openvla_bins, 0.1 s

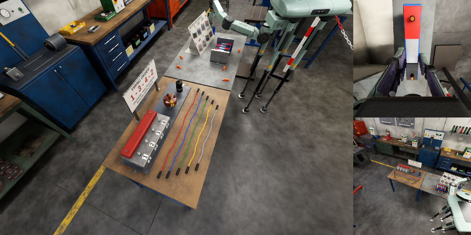R 410 -1107 1766, 7 57 82, 41 -77 49, 27. Base. Camera 947, -7 -57 -82

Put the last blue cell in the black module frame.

130 125 124 128 128 128 36 128 128 128
